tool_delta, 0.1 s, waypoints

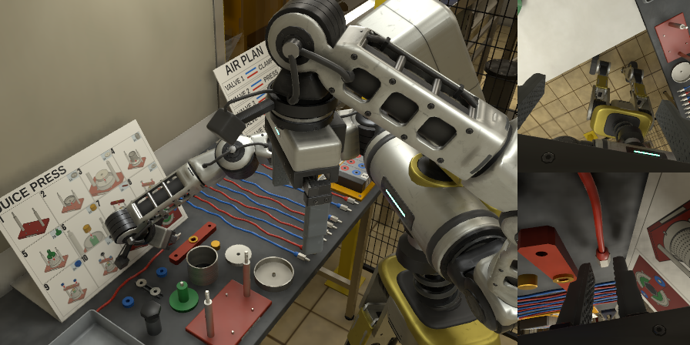R -229 918 948, 30 74 60, -89 0 45, 20. L 43 388 452, 0 100 0, -24 0 97, 110. Base. Camera 952, 0 60 80, 100 0 0

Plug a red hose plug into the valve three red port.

R504500514501500501500 L500500500 B500500500
